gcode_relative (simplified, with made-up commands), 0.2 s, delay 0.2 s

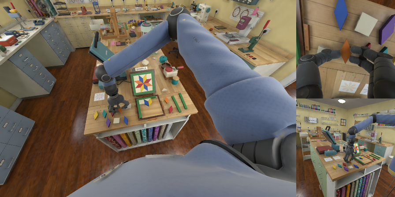R 581 114 30, 0 1 -100, -17 99 0, 22, tips 0 -24 158, 15 21 161, -15 21 160. Base. Head -12 52. Camera 131 -18 719, 59 -13 -80, -22 -98 0

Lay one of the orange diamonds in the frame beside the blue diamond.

G91 G1 X0.4 Y-46.2 Z3.1 A0.3 B-0.2 C13.1 S7.5
